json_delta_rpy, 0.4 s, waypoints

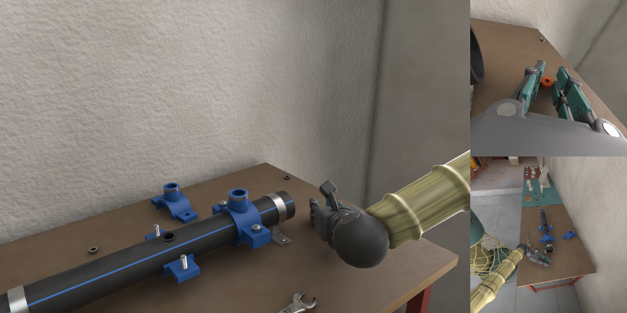R 767 -336 32, 83 -46 -31, -48 -88 0, 25. Camera 250 182 453, 80 -46 -37, -51 -86 -4

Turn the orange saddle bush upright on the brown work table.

{"arm": {"position": {"x": -4.1, "y": 2.7, "z": -1.5}, "rotation": {"roll": 0.1, "pitch": 0.1, "yaw": 0.0}, "grip": 0.40}}
